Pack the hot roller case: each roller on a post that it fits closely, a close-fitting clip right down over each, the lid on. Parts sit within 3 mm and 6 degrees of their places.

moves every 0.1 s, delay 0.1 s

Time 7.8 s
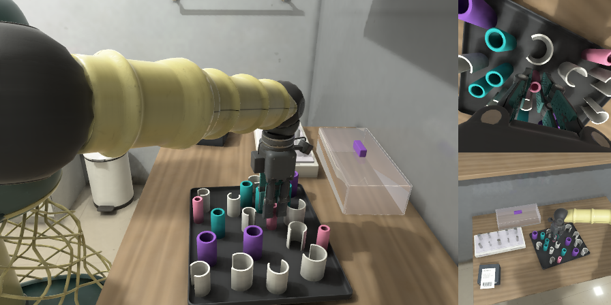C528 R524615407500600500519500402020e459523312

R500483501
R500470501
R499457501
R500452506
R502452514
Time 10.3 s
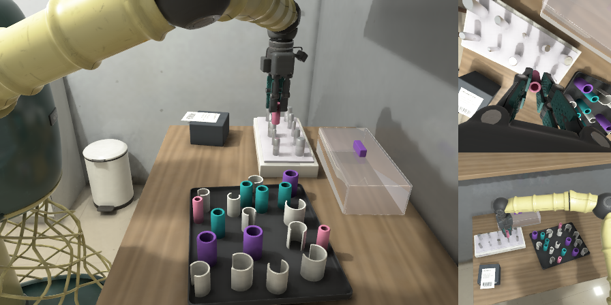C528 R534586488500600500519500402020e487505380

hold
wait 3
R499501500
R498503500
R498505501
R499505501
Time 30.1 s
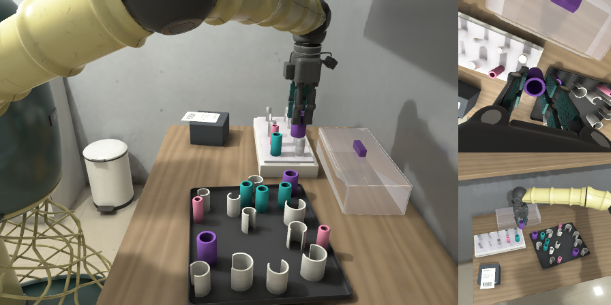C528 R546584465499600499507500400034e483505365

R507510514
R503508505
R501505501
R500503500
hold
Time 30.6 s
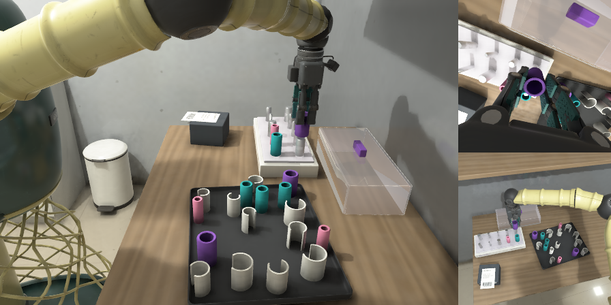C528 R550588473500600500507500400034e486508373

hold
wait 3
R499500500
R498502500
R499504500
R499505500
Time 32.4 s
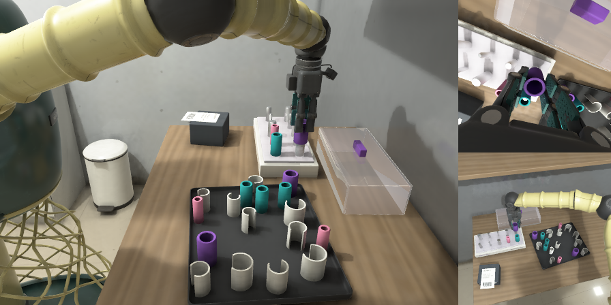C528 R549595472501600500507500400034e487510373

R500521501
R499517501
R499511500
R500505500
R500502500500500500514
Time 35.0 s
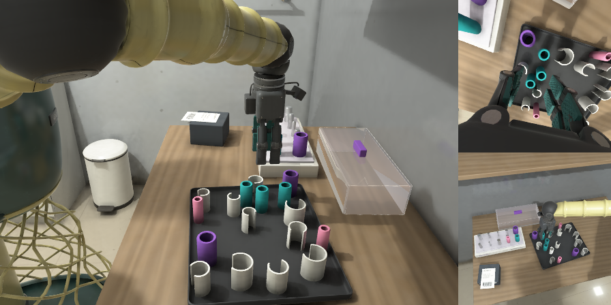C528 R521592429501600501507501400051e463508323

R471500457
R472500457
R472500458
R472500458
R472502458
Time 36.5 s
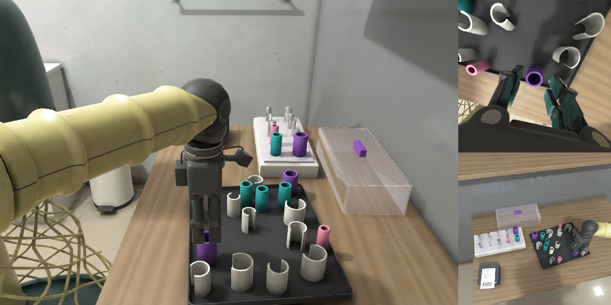C528 R490607382500600500507500400051e423533283

hold
R499511500
R499521501
R500521501
R500515500
R499508500
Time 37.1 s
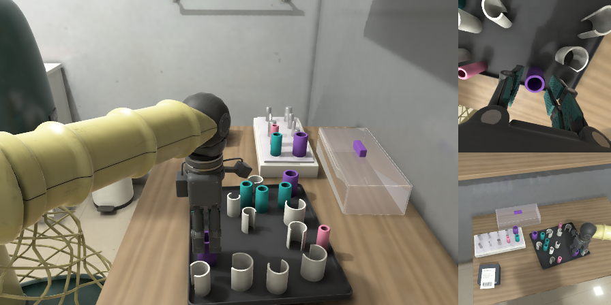C528 R489612382500600500507500400051e424534283

hold
hold
hold
R500500501500500500474
hold
hold
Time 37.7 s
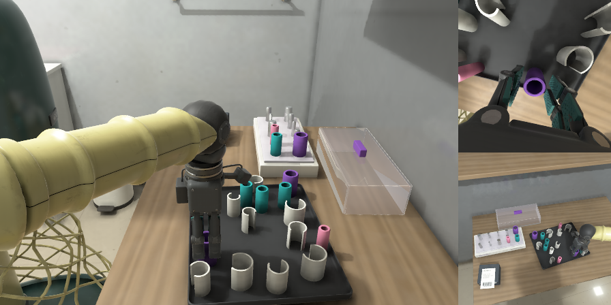C528 R489616382500600500507500400048e425535283

R500499500
R500493500
R500482500
R500468501
R500456502
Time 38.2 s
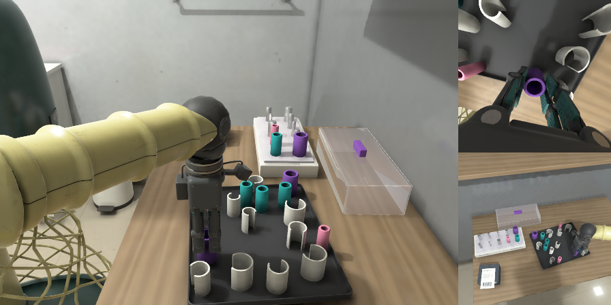C528 R490612382500600500507500400035e424534283

R502451507
R505451515
R509460527
R514472538e532466528
R517484546e538467534
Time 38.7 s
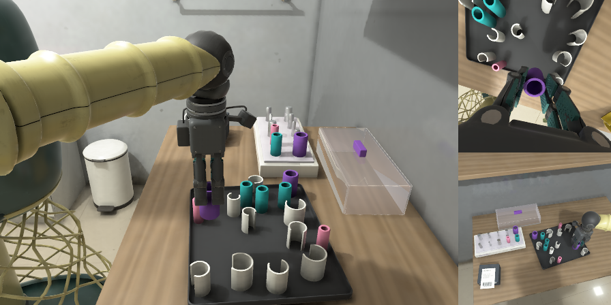C528 R491590386500600500507500400035e427523287

R518494549e540470538
R517498550e539474540
R517500550
R518500551
R518501551
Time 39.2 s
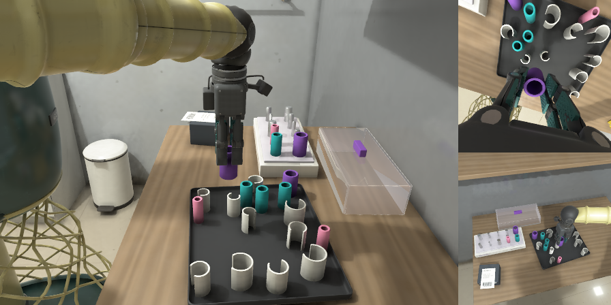C528 R500584411500600499507499400035e448507308

R518501550
R518500551
R518500551
R519501550
R519501550
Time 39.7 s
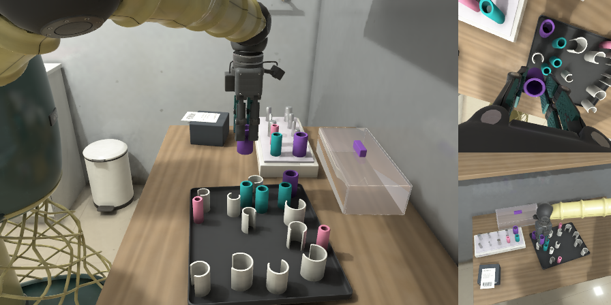C528 R511584441500600499507500400035e466499334

R518501550
R518500550
R518500550
R518501550
R518501550
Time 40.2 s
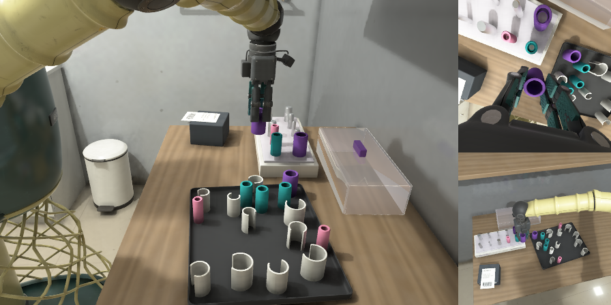C528 R520584466500600500507500400035e478497360

R519501551
R519501550
R517503546
R515507539
R511510528
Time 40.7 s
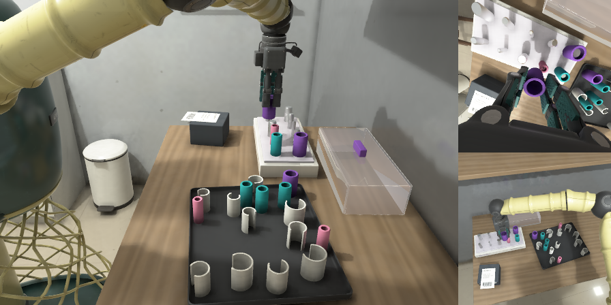C528 R530584495499600500507500400035e486501387

R506511515
R503509505
R501505500
R501502500
R500501500
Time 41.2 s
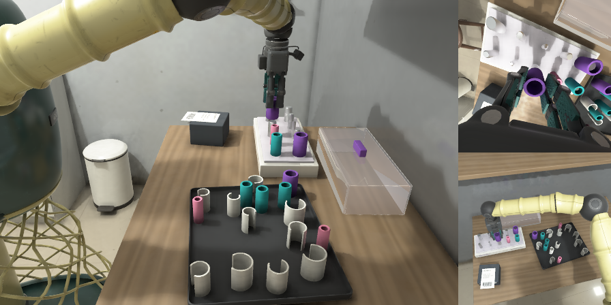C528 R533589503500600500507500400035e488505395

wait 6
R500500500
hold
hold
R500501500
R500503500
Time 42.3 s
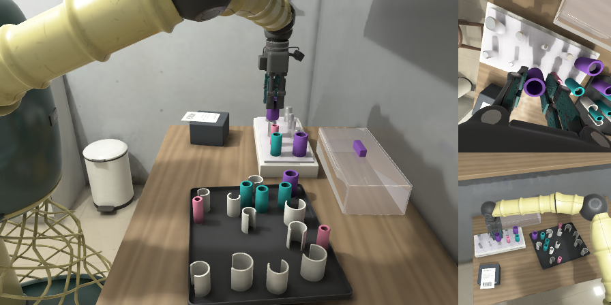C528 R534589503500600500507500400035e488505395

R500504500
R500505500
R500505500
R499505500
R499505500
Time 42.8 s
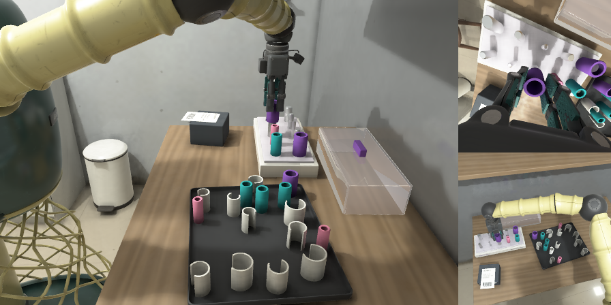C528 R534591503500600500507500400035e488506395

R500504500
hold
hold
hold
R500507500
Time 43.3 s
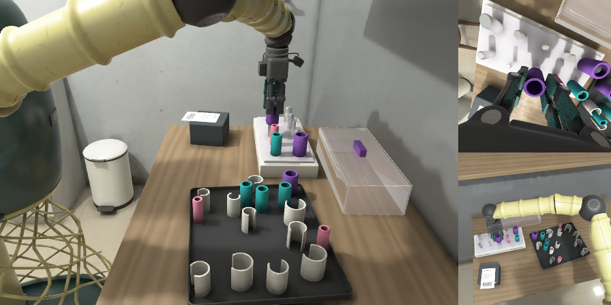C528 R534593503500600500507500400035e489507395

R500515500
R500520500
R500520500
R499516500
R499511500e501502503
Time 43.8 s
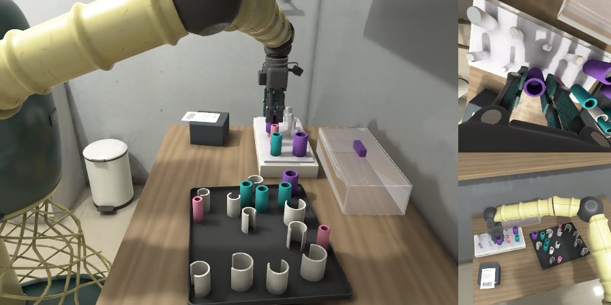C528 R534601503500600500507500400035e490511396

hold
R500501500500500500514
R500500500500500501510
R500500500
R500500500500500500500
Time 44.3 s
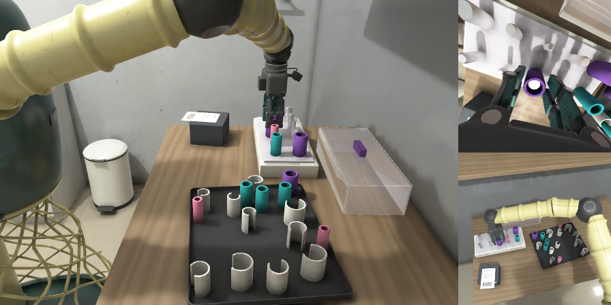C528 R534604503500600500507500400046e490511397

R499499500
R499495500
R500490500
R500485500
R500482498
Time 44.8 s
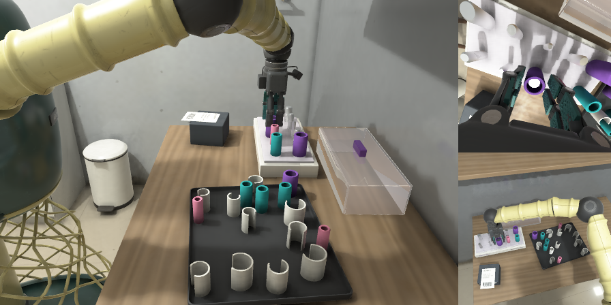C528 R534603503500600500507500400046e490511396

R502480486
R504481471500501500490
R505488457500503500500
R505495450500503500500
R506499447500503500500e491495456
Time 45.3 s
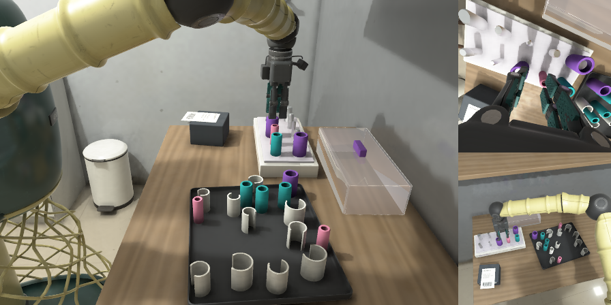C528 R535593492500600500505500400035e488506385

R506500447499504501500
R506499447499504501500
R506500447500504500500
R506500447500504500500
R506499448499503500500
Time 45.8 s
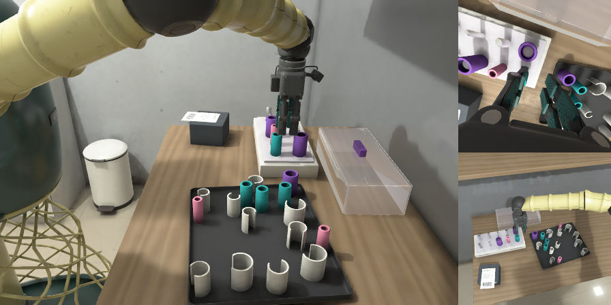C528 R538593466500600500499500400036e482505361

R506499448499503500500
R507500448499504500500
R507500447500504500500
R506500448500504501500
R506499448499504501500
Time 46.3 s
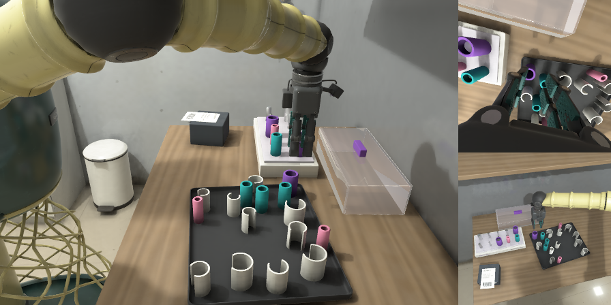C528 R542593434501600501492501400036e473507339

R506499448499504500500
R506500447499503500500
R506501448499503500500
R507506450500504500500
R505513454500504500500
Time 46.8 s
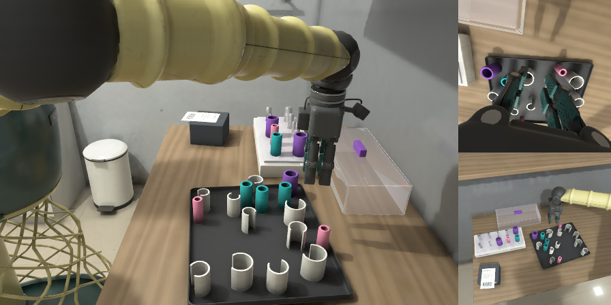C528 R545593405500600500485500401036e463512321

R503522466499503500500
R502528479499503500500
R501525492
R500516498
R500507500
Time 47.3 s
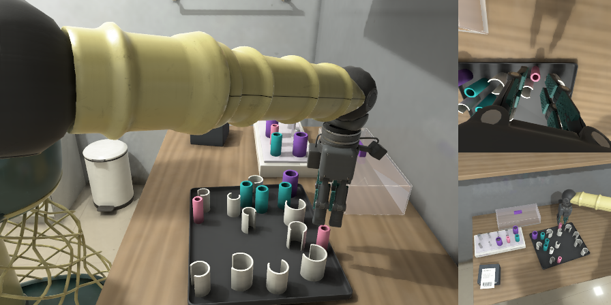C528 R547603389499600500479500402036e458518313

hold
R500500501
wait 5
R499499501
hold
R500499501
hold
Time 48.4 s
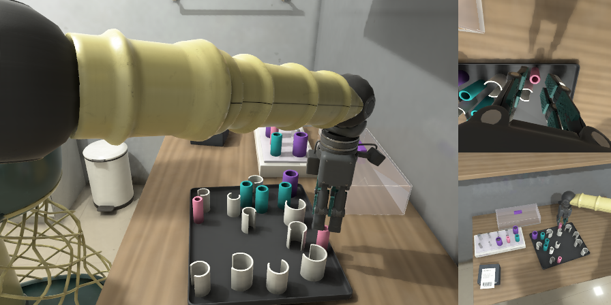C528 R547606388500600500479500402036e459519313

hold
R499510500
R499520500
R499521500
R499515500
R499508500
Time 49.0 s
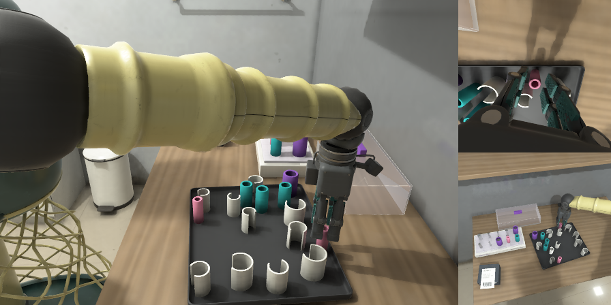C528 R547613388500600500479500402036e460521313

hold
hold
hold
R500499501500500500475
hold
hold
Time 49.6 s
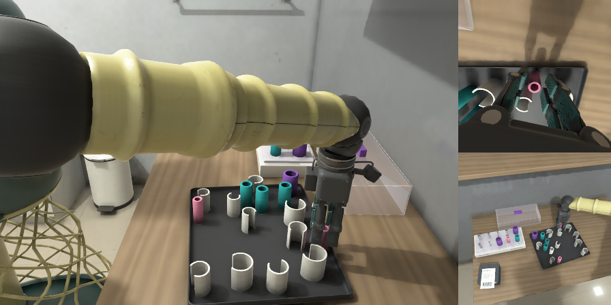C528 R547615388500600500479500402035e460522313

R499500500
hold
hold
R500494500
R500483500
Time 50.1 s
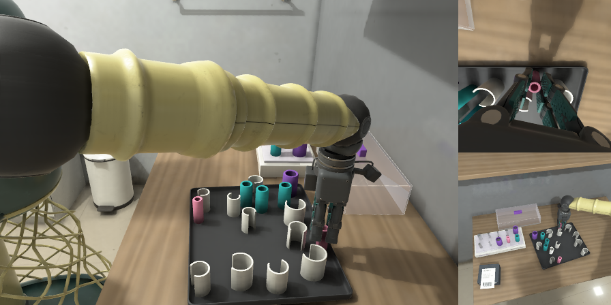C528 R547615388500600500479500402019e460522313

R500468501
R499456503
R499451508
R500452516
R501460528
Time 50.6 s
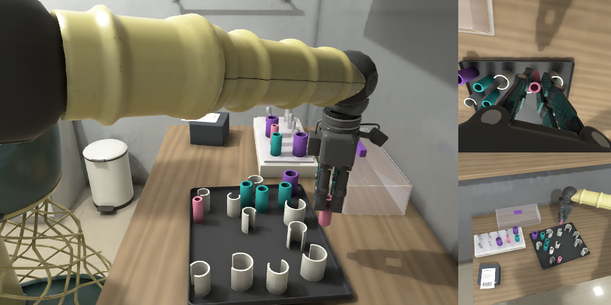C528 R547595390500600501479501402019e457516313

R502472539
R502483548
R501493551
R500499552
R501500552
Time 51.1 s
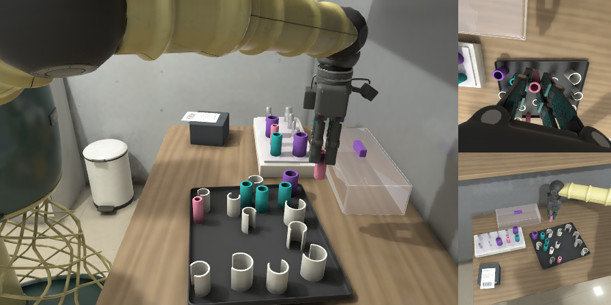C528 R547584411499600500479500402019e465507326

R501499552
R501500553
R501500553
R501499552
R501500552
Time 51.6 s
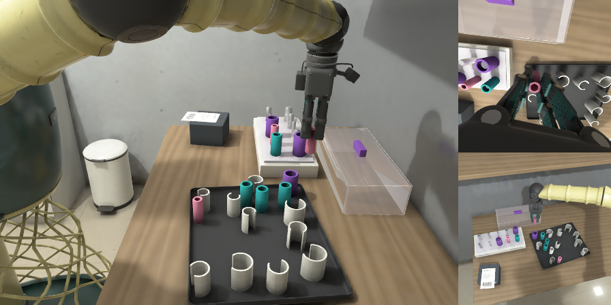C528 R548584439500600500479500402019e475503347

R501500552
R501500552
R501500552
R501500552
R501499552e508498546
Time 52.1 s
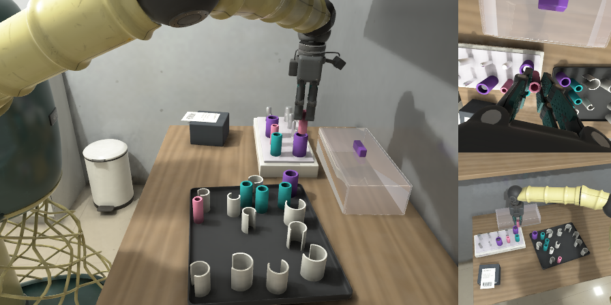C528 R549584470499600500479500402019e484503370

R500500551e507500546
R500500552
R501503547
R501507540
R500509528
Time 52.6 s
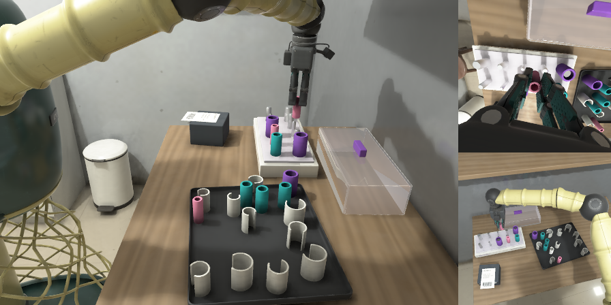C528 R550585497499600500479500402019e488505395

R500510515
R501507505
R500505501
hold
hold
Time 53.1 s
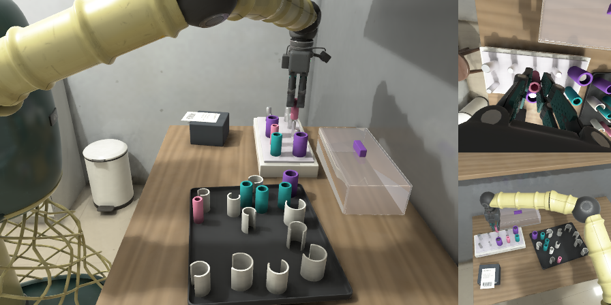C528 R550589503500600500479500402019e489508402

R500500500
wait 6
R500500499
hold
hold
hold
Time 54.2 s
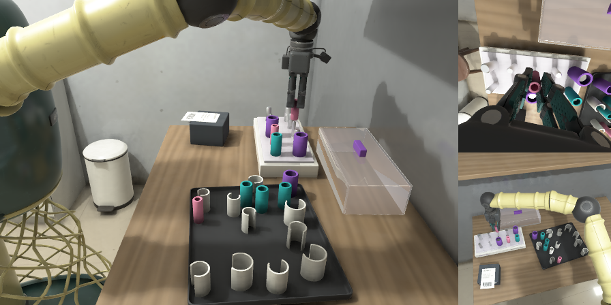C528 R550589503500600500479500402019e489508402

hold
R500501500
R500502500
R500504500
R500505500
R500506500
R500505500
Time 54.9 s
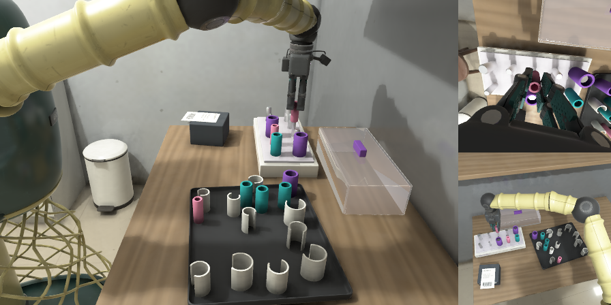C528 R550591503500600500479500402019e490509402

R499504500
hold
hold
hold
R500507500
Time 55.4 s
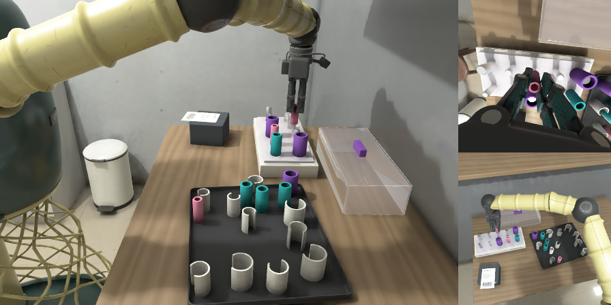C528 R550593503500600500479500402019e490510402

R500515500
R500521500
R499521501
R499516501
R499511500
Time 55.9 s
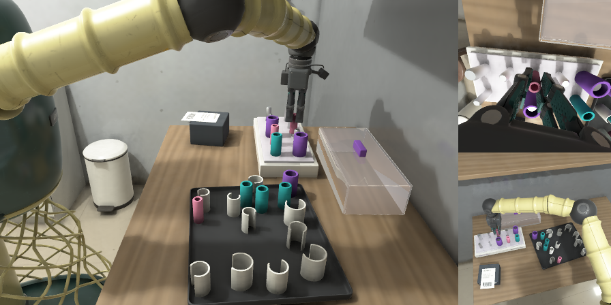C528 R550601503500600500479500402019e491514402

R499506500
R499502500500500500514
R500501500500500500511
Re499497502
hold
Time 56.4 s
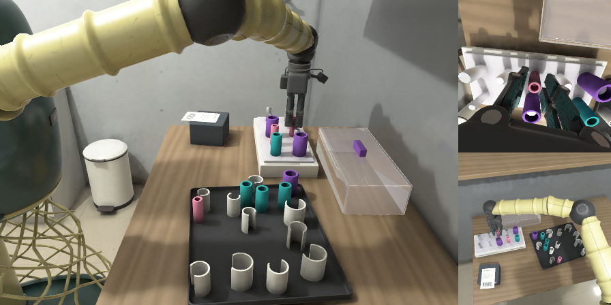C528 R550604503500600500479500402033e492515402

R499498501
R499495501
R500490500
R500485500
R500483498
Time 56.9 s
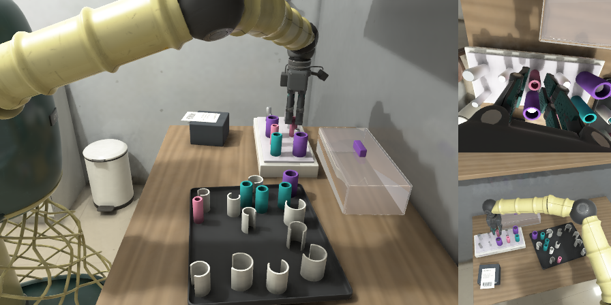C528 R550601503500600500479500402031e491513403

R497482486
R495482473500501500517
R493487460500502500500
R491495453500502501500
R491500450500502501500
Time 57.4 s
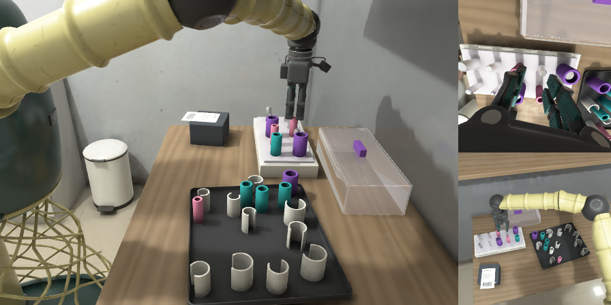C528 R547593490501600500478501403047e489507391

R491500450499503501500e489491455
R490499450499503501500e488491457
R490499451500503500500e486493456
R490500450500503500500
R491501450499502501500
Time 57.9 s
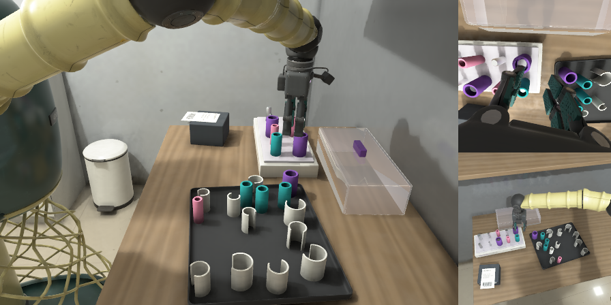C528 R542593463501600501473501404048e483503366

R491507453499502501500
R492515458499503501500
R495524470
R497528483500502500500
R498523493
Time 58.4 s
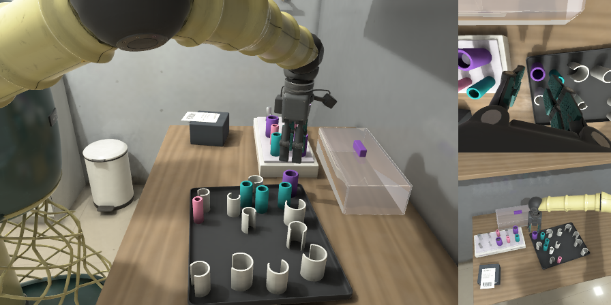C528 R539601441500600500469500405048e476505346

R499514498
R500507500
hold
hold
hold
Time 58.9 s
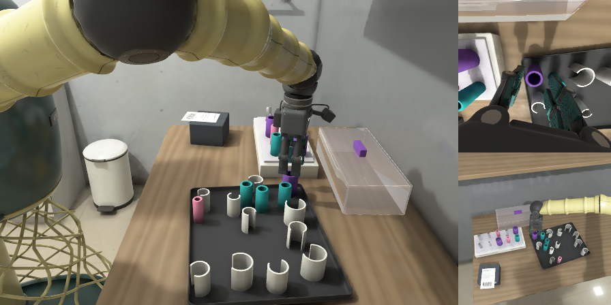C528 R538607440500600500468500405048e477509345

hold
hold
R499500501
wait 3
R500510501
R501520501
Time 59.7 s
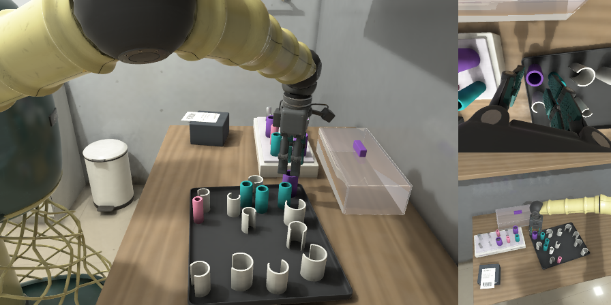C528 R538607440500600500468500405048e477508345

R501521501
R500515501
R499508500
hold
hold
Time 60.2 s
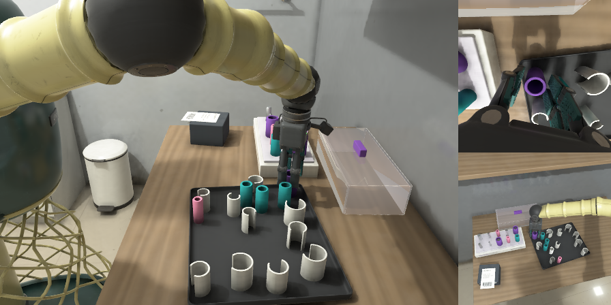C528 R538615440500600500468500405048e479512346

R499500500500500500478
hold
hold
hold
R500497501
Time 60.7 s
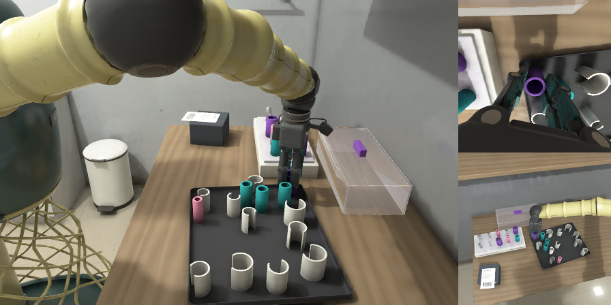C528 R538615440500600500468500405035e479512346

R500488501
R500476500
R500462501
R500452504
R501450512
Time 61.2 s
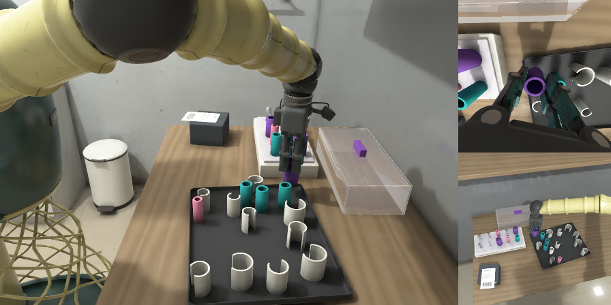C528 R539603441501600500468501405035e477508345

R502455521
R504467535
R506479545
R507490551
R507496552500500500500
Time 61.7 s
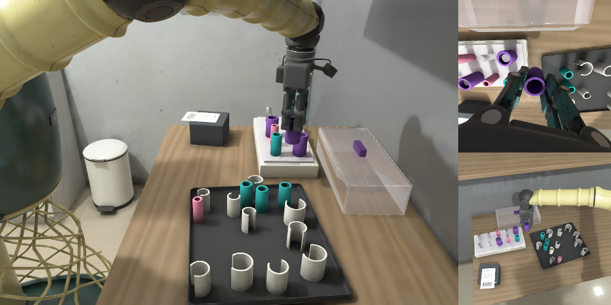C528 R541584457500600500468500405035e477500356

R506500552e513499547
R506501552
R506500552
R507500552
R507501552
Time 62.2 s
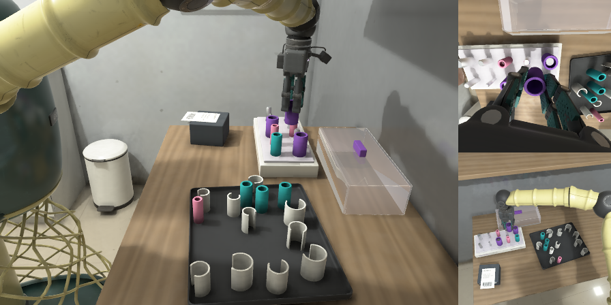C528 R544584486499600499468499405035e485500382

R507501552
R506501552
R506500552e501508551
R507501552
R507501552
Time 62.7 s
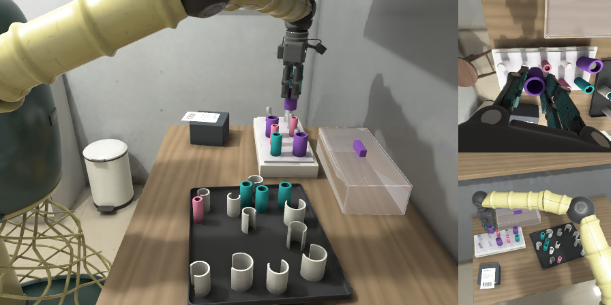C528 R548584514499600500468499405035e488505410

R506505545
R504509535
R503510521
R502510510
R501506503
